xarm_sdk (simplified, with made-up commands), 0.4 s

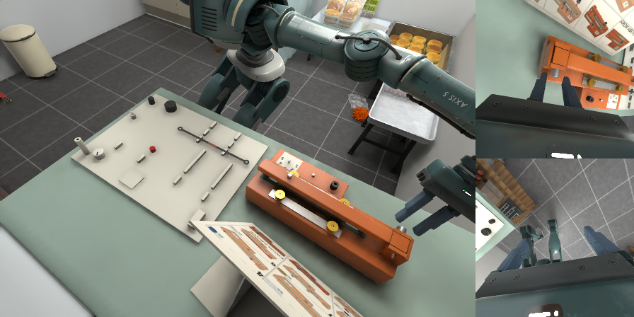R 357 -214 268, 0 0 -100, 0 -100 0, 110. L 114 825 107, 52 -5 -86, 34 -90 25, 30. Base. Camera 519 800 561, -36 -50 -79, -83 55 2
right.set_servo_cartesian([357.1, -214.3, 267.8, -180.0, 0.0, 0.0])
right.set_gripper_position(850)
left.set_servo_cartesian([113.9, 825.1, 107.3, 163.4, -26.8, 28.4])
left.set_gripper_position(233)
base.move(0.0, 0.0, 0.0)

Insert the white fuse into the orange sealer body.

right.set_servo_cartesian([357.2, -214.1, 267.8, -180.0, 0.0, 0.0])
left.set_servo_cartesian([113.7, 825.1, 107.3, 163.3, -26.8, 28.4])
base.move(-0.2, 0.0, 0.0)
